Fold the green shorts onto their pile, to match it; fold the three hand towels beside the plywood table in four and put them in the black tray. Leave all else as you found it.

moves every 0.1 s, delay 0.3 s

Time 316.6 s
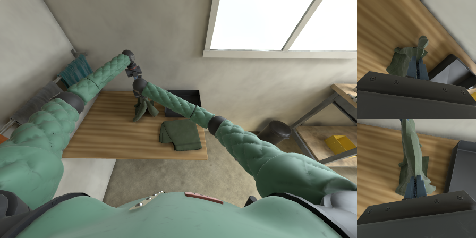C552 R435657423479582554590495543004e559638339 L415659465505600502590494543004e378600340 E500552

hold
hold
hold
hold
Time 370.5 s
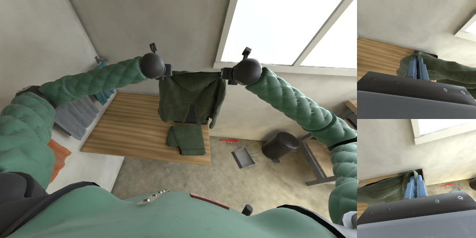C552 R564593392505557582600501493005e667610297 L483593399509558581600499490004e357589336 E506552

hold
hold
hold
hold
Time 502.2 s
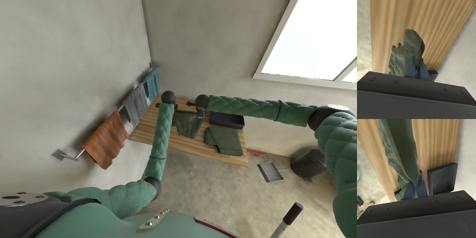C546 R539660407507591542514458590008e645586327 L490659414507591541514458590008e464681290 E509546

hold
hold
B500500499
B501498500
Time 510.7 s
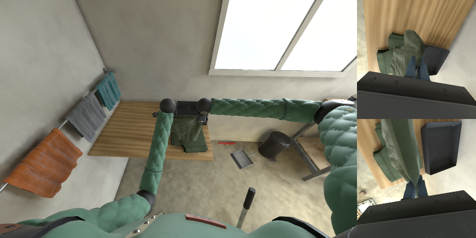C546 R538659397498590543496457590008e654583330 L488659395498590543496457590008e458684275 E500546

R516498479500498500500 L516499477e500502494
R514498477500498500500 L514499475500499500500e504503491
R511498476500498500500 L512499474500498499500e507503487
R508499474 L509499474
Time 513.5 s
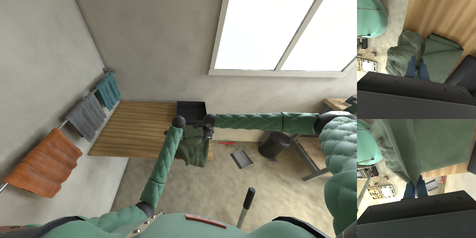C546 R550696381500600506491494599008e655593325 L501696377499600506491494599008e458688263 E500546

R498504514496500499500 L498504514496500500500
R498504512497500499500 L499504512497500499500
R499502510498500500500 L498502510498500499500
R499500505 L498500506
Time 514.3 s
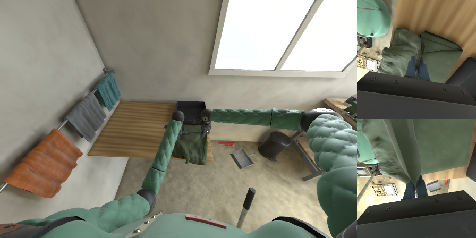C546 R549700392500600496491503600007e647595331 L500700388501600497491503600008e458684276 E500546

hold
hold
hold
hold
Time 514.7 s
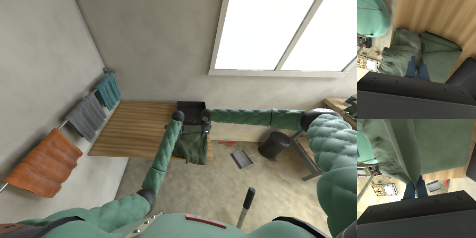C546 R549700392500600497491503600007e647595331 L500701388500600497491503600008e458684276 E500546

R499501502499500500500 L499501502499500500500
R499504506498500500500 L499504506498500500500
R499506510497500500500 L499506510497500500500
R500507512497500499500 L499508512497500500500
R500508513497500499500 L499508513497500500500
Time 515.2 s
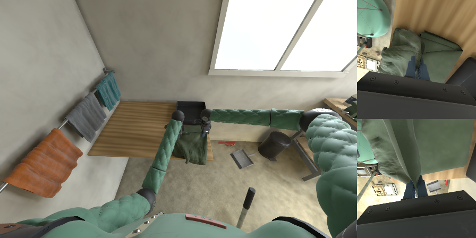C546 R549701393500600496491504600007e647595332 L500701389500600496491504600008e458684277 E500546

R499508514497500500500 L499508514496500499500
R499508515497500500500 L499508515496500499500
R499509517496500500500e478507514 L500509517496500500500
R499509518496500499500 L500509518496500500500
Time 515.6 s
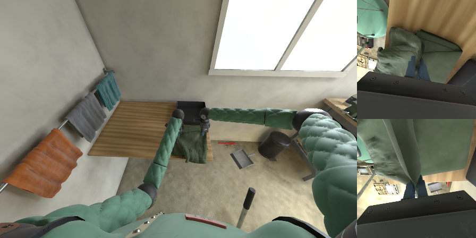C546 R550705399501600491491509599007e642598334 L500705394500600492491508599008e460681281 E500546

R499509519496500499500 L499510519496500499500e502485529
R498509519496500500500 L498509519496500499500
R499508520496500500500 L498508520496500500500
R499508520496500500500 L499508520496500500500
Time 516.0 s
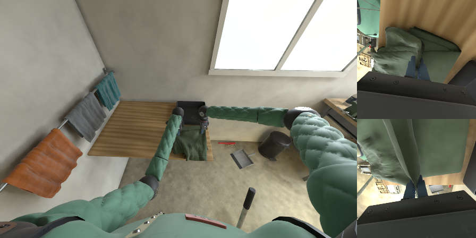C546 R549710407501599485491515598007e633600339 L500710403501599484491516598008e461676292 E500546

R498507519497500500500 L498508519497500500500
R498507519498500499500 L497507519498500499500
R498506519498500499500 L498506519498500499500
R498505518498500499500 L498505518498500500500
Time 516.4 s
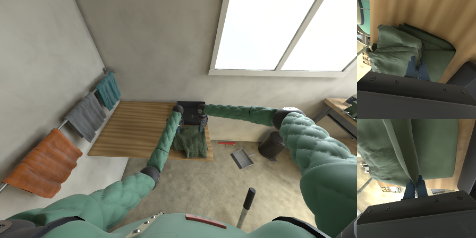C546 R549714415501598479491521597007e627603342 L500714411501598479491521597008e462672299 E500546

R498505517498500500500 L498505517498500500500
R497504515498500500500 L498504515498500500500
R498503514e468508511 L498503514
R498502512499500499500 L498502512499500499500
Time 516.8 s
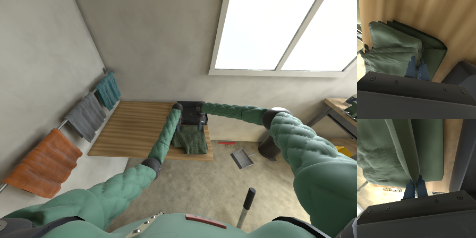C546 R549718423502597476492524597007e618606345 L499718419502597475491525597008e463666308 E500546

R498501509 L497501509499500499500
R498500504499500500500 L498499505
hold
hold
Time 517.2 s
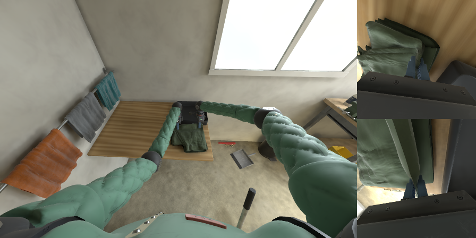C546 R548720429502596473492527596007e608608348 L499720425503596473492527596008e464659316 E500546

hold
hold
hold
R499498500 L498499500
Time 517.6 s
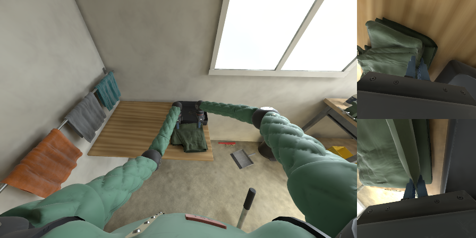C546 R548720430502596473492528596007e608608348 L499720426503596473492527596008e464658317 E500546

R499498501
L499499500
hold
hold
hold
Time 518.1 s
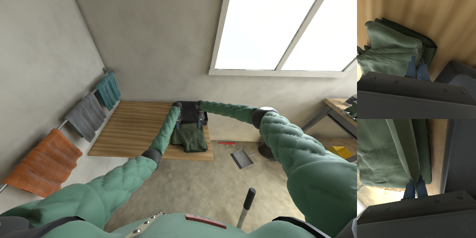C546 R548720430502596473492528596007e607609349 L498720426503596473492527596008e464658317 E500546

hold
R499500500503500500500 L499501500503500500500
R499503500506500500500 L499504501506500501500
R500503500508500500500 L499504500508500501500
R499502501507500501505 L499502500507500500505
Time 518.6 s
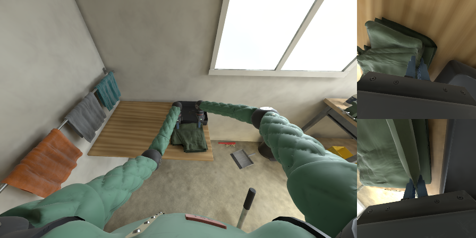C546 R548720431502596473492527596007e607609349 L498721426503596473492527596008e464658317 E500546

R499500501506500501500 L498500501506500500500
R498499502505500500509 L498500502505500501509
R499498503504500500500 L498500503504500501500
R499498503504500500507 L499498504504500500507
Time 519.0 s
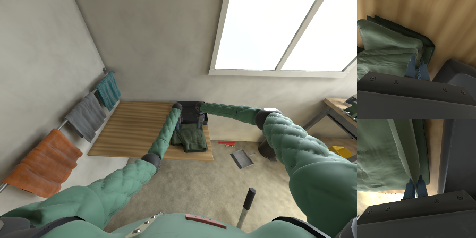C546 R548722432501599484491516598013e611609347 L498722427502599484491516598012e463662313 E500546

R499498503504500500500 L499498504504500500500
R499497503504500500505 L499498503504500500505
R499496503504500500500 L499496503504500500500
R499495503505500500500 L498495503505500500500
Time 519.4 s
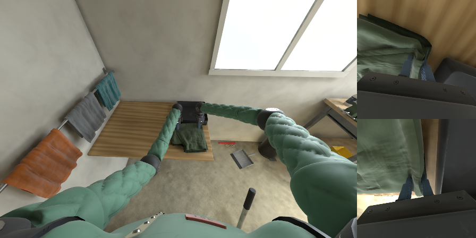C546 R547722433501599489492511599024e613608346 L498723429501599490491511599024e463663311 E500546

R499491503505500501500e496498503 L498492503505500500500
R499487502505500501505 L498488502505500500505
R499483501505500500500 L499484501505500501500e496497505
R498481500505500500500 L498481499505500501500
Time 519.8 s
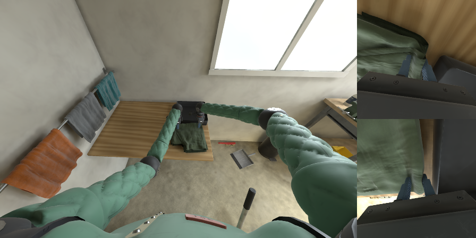C546 R547721435500600496491504600029e615606346 L498721431501600496491504600029e462664310 E500546

R497477497504500500500 L497477497504500500500
R495473494504500500504 L497473494504500500504
R495467491504500500500 L495468491504500500500
R494464489504500500500 L494465489504500500500
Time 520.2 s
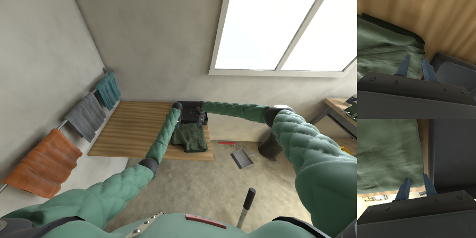C546 R547715435500600502492498600034e619603346 L497715431499600502491498600034e460666308 E500546

R494461486503500500500e511483499 L493461487504500500500
R493461486503500501500e510483500 L493461486503500500500
R495473491 L494475491
R497489496501500500503 L497490497500500500503
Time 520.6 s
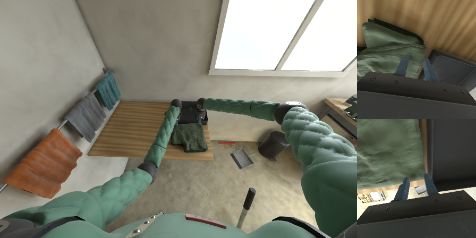C546 R545701432500600508492492599038e627597344 L496701428499600509491491599038e458669304 E500546

hold
hold
hold
hold
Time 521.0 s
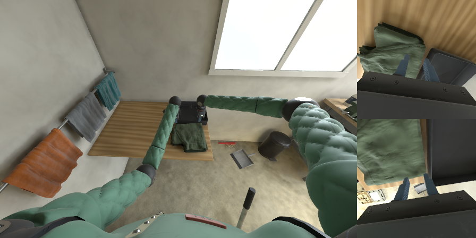C546 R544692430499599511492489599039e632591344 L494693425499599510491490599041e457671302 E500546

hold
hold
L499498498
R499499498
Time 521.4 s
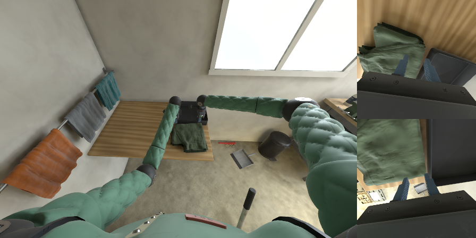C546 R544693429499599511492489599041e632591343 L494693425499599510491490599041e457671302 E500546

L499498499
hold
hold
hold
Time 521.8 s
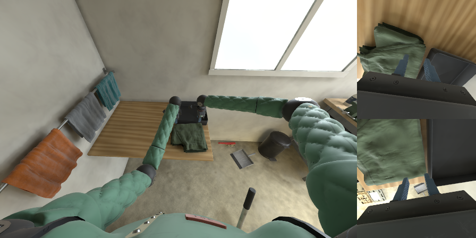C546 R544693429499599511492489599041e632591343 L494693425499599510491490599041e457671302 E500546

E508498
E531492
R499498499 E565483
E598474
E619469
E622468
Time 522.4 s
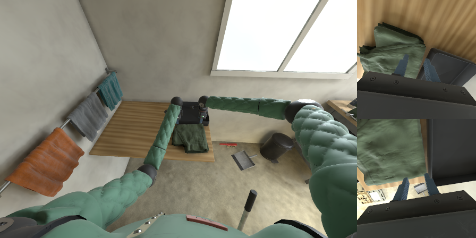C545 R556693426500599511498489599041e639591335 L507693425500599510498490599041e462671304 E504545

E607472
E576479
hold
hold
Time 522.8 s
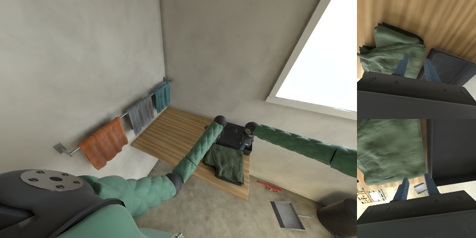C538 R641696378505599510544489589041e672594259 L597696400505599509544490589041e501674315 E531538

hold
hold
hold
hold
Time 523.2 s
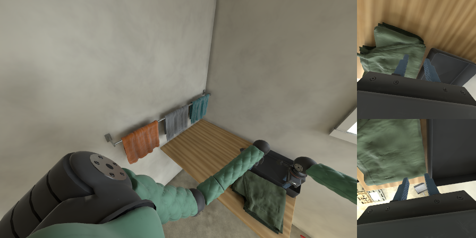C535 R667697349507599509561489579041e675595226 L628697379506599508560490579041e518675313 E543534

hold
B501500503
B503501513
B505503528
B508504542
B510505553
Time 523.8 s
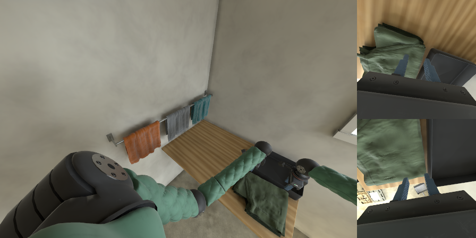C534 R668697348507599509561489578041e674595226 L629697378506599508561490579041e518675314 E543534

B512506563
B513507571
B514507574
B514508575
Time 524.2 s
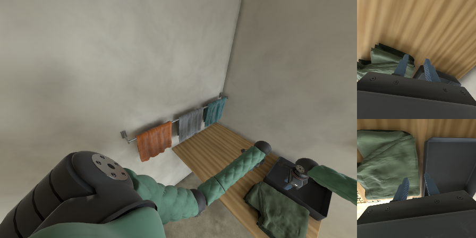C534 R668697349507599509561489578041e674595221 L629697379506599508561490579041e520675313 E543534

B513507571
B512507566
B511506556
B509504544
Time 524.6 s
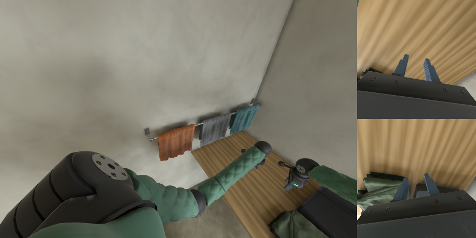C535 R668697347507599509561489578041e674595224 L629697378506599508561490579041e518675313 E543534

L499498499501500500500 B506503531
L500498498 B503502516
hold
hold
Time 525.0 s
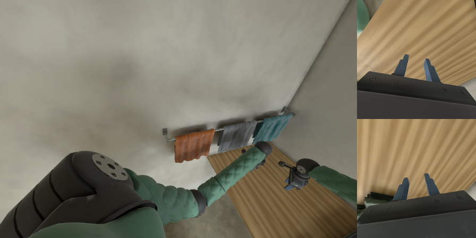C535 R668697346507599508561489578041e675594223 L629697377507599508561490579041e518675312 E543534

hold
hold
hold
hold
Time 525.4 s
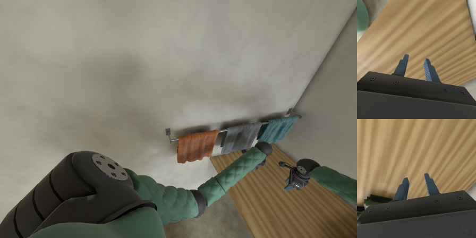C534 R668697347507599509561489578041e675595224 L629697378506599509561489579041e518675313 E543534

hold
hold
hold
E488501
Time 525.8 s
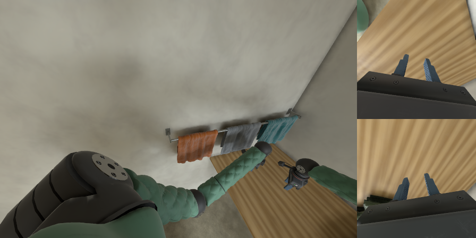C535 R668697348507599509561489578041e675595225 L629697378506599508561489579041e518675313 E543534

E462504
E428506
E401508
E391509
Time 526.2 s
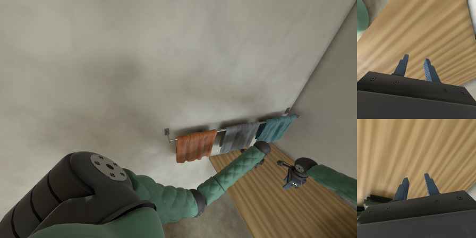C535 R662697355506599509557489581041e675595233 L622697384506599509557489581041e514675314 E540535

E402508
E431506
hold
hold
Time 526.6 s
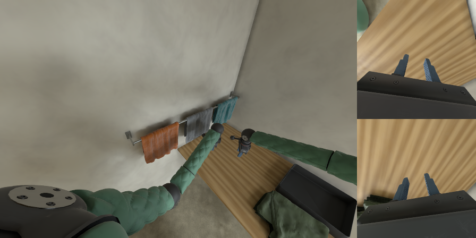C537 R597696409502599511519489598041e658594303 L548696419502599511519489598041e479674311 E516537

hold
hold
hold
hold
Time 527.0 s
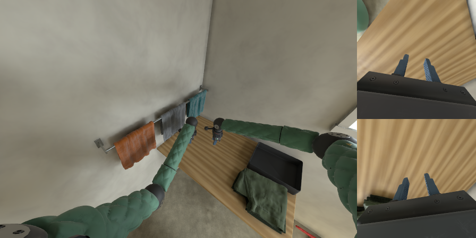C538 R573696420501599511507489599041e648594322 L524696423501599511506489599041e468674307 E509537

R497497500500502502500 L496496498502502501500
R496495501500504503500 L494493497505503503500
R496494501500505504500 L492491497506504504500
R495493501500506504500 L493491496507505504500
R495494501500506505500 L491491496507505504500
R494493503501506506500 L492490495508506505500
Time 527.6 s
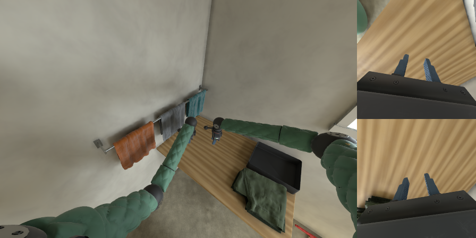C538 R572695420498599511510489599041e648594322 L522694422498599515509485598041e465675306 E509537

R494493503501507506500 L491488496508506505500
R493492503500507506500 L491489496508506505500
R493492503500508506500 L490488496509507506500
R494492503500508507500 L490488495510507506500
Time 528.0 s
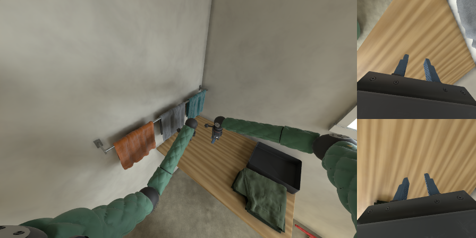C538 R570693422491599512520490598041e649595320 L519691421493596526519475595041e459678304 E509537

R493491503500508507500 L490487495510507506500
R493490504501509507500 L490487496510507506503
R492490504501509507500 L490486496511508507500e476499503
R493491504500509508500 L489486496511508507500e474499503
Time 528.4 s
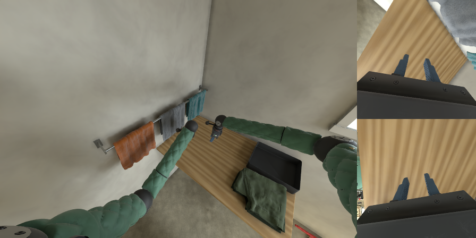C538 R568690423483598513532493594041e650597319 L515686419488591540531465589041e450680301 E509537

R492490505500509509500 L490486496511508507500
R492490505501510509500 L490486496512509507500
R492489505501511509500e497505501 L491485496513509508500
R491489505500510508500 L491485496512509508500
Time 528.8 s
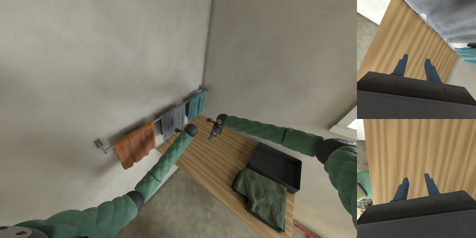C538 R565687426474595516545497589041e651599317 L512681418485582555544456578044e439681300 E509537

R491487507500510509500 L492484497513509508500
R490488506500511509503 L492485498513509508500
R491488506501512509500 L492486498509508510500
R491488506501511509500 L492487497505507512500e482490514
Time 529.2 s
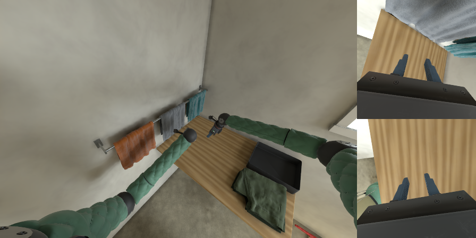C538 R562683428465591521558504581041e652600316 L508675417484569571559450563044e426680299 E509537

R492488507501511510500 L492487497501506515500
R491488507500511510500 L492488497498505517500
R491487507500511510500 L492488496496504518500
R491488507501512510500 L491487496496504518503
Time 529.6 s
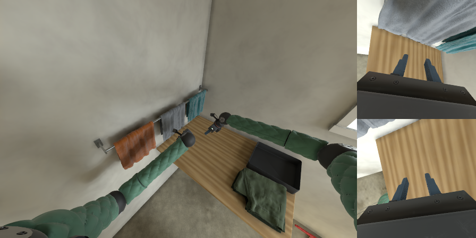C538 R559678431458587527568511572044e653602315 L506670416483558580572452550044e419678301 E509537

R491487508501512510500 L491487496497504519500e495484522
R490486508500512510500 L491487496497504519500e494483523
R490486508501512510500 L491488496496504518500
R490487507500511510500 L492488496496504518500
